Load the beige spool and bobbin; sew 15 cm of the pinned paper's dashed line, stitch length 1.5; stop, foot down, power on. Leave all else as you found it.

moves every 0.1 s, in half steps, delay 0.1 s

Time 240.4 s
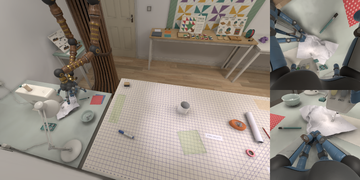C549 R305742445525540412424564508000t500491683i512498684m498508683r486501682e290656594 L321721434495600499599505515195t500637659i638500662m500361662r362500662e385645520

hold
hold
R502498500
hold
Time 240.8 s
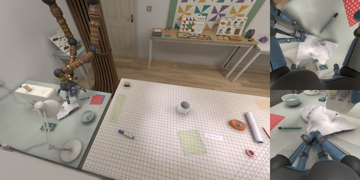C549 R305742445525540412424564508000t500491683i512498684m498508683r486501682e290656594 L321721434495600499599505515195t500637659i638500662m500361662r362500662e385645520

R502498500500502500500
hold
R502498500
hold
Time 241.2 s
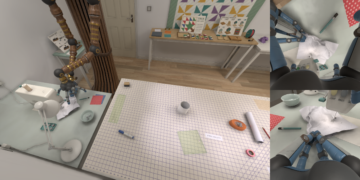C549 R306742445524541412424564509000t500491683i512498684m498508683r486501682e290656594 L321721434495600499599505515195t500637659i638500662m500361662r362500662e385645520

R502498498500502500500
hold
R502500500
hold
